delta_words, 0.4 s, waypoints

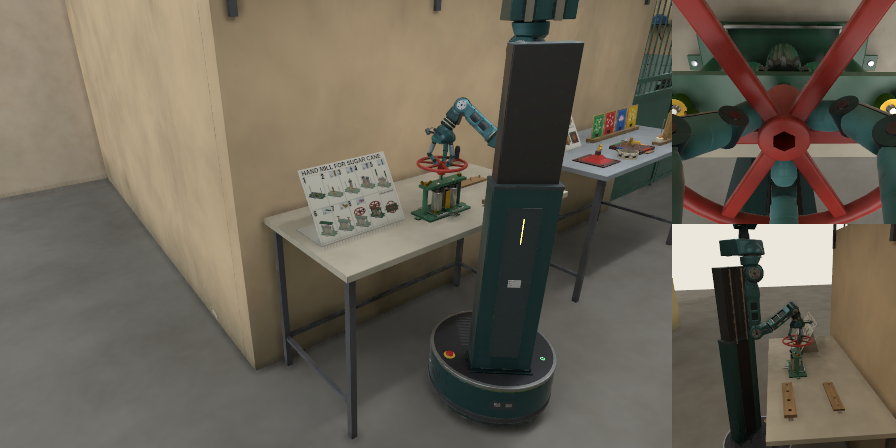R 430 581 1870, 0 100 1, 100 0 8, 30, tips 0 -23 151, 20 12 151, -20 12 151. Base. Camera 797, -1 41 91, 100 3 0

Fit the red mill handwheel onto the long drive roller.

R right 1 down 6 tipaway 0 close 15t500523488i473482482m527481481 B500500500
